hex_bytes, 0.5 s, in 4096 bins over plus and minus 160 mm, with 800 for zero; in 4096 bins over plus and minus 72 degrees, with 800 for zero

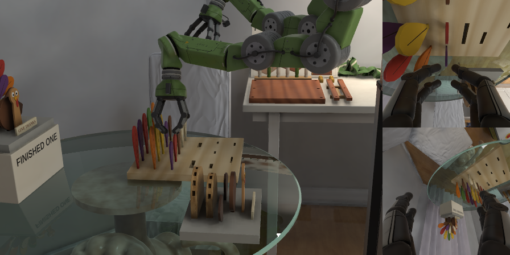R 19 321 1945, -46 83 -32, 57 0 -82, 126, tips 18 -74 147, 18 74 147, -18 74 147, -18 -74 147. L -80 499 1454, -5 93 -36, 99 0 -16, 19, tips 18 17 147, 18 -18 147, -18 -18 146, -18 18 147. Base. Camera 651, -1 32 95, 100 3 0

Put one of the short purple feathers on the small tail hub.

8008008008008008000008008008008008008008008008008008008008697F788A800800800DAF800800800800810801800800800800800800800800800
